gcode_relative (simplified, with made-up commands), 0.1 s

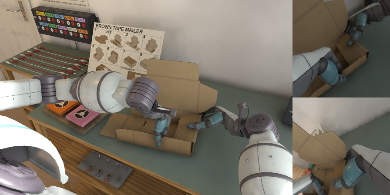R 723 -236 68, -39 85 -35, 92 32 -23, 46, tips 30 15 153, 21 107 154, 9 55 91. L 599 -161 46, -21 -4 -98, -97 -13 21, 0, tips 21 -40 152, 26 -57 151, 6 -57 150. Base. Camera 56 -500 710, 66 47 -59, 54 -84 -6

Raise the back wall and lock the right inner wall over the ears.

T1 G91 G1 X0.0 Y-0.2 Z-3.1 A-0.3 B1.0 C0.5 S44.4
